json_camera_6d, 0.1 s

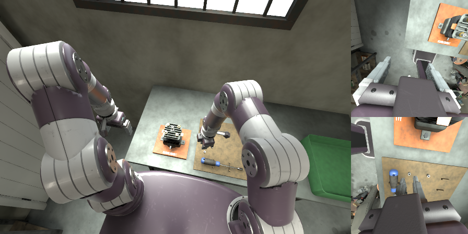R 151 149 871, 0 55 84, -11 -83 55, 20. L -251 59 725, 0 55 83, 98 17 -11, 94. Base. Camera 1722, 0 -55 -84
{"right": {"position": [0.151, 0.149, 0.871], "rotation": [-0.994, 0.087, -0.063, -0.107, -0.830, 0.547], "gripper": 0.020}, "left": {"position": [-0.251, 0.059, 0.725], "rotation": [0.204, -0.815, 0.543, 0.979, 0.168, -0.115], "gripper": 0.094}, "base": [0.000, 0.000, 0.000]}

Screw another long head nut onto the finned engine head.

{"right": {"position": [0.167, 0.172, 0.898], "rotation": [-0.881, 0.395, -0.260, -0.473, -0.736, 0.485], "gripper": 0.020}, "left": {"position": [-0.251, 0.059, 0.725], "rotation": [0.204, -0.814, 0.544, 0.979, 0.168, -0.114], "gripper": 0.094}, "base": [0.000, 0.000, 0.000]}
